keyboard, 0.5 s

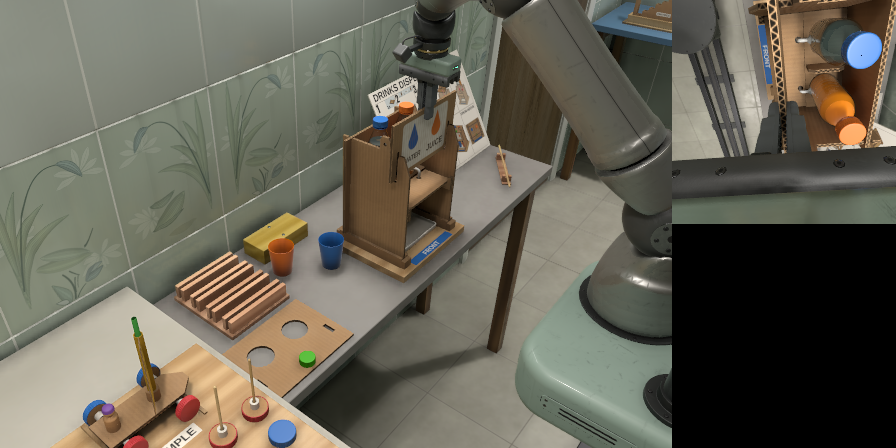R 178 540 1152, 0 100 0, -76 0 65, 5. Base. Camera 881, 0 58 82, 100 0 0

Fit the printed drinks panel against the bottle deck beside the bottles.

> f12 x4
